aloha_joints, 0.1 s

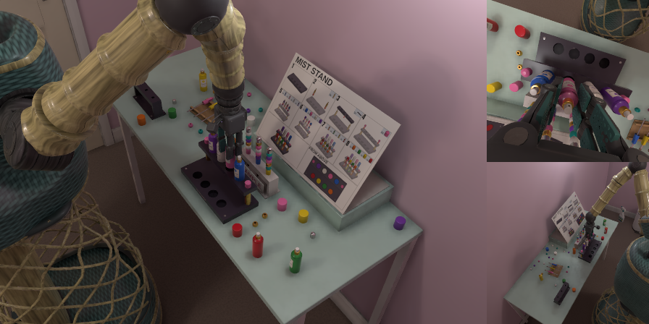R joints 147 30 13 132 -65 -37 54, 542 -255 958, -1 -1 -100, -1 100 -1, 27. Torso joints 655. Base. Camera 25 -1104 1901, 39 59 -71, 83 -55 0
[2.573, 0.529, 0.231, 2.305, -1.127, -0.645, 0.946, 0.24, 0.655, 0.000, 0.000, 0.000]

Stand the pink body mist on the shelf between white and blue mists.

[2.568, 0.525, 0.227, 2.307, -1.134, -0.636, 0.951, 0.00, 0.655, 0.000, 0.000, 0.000]
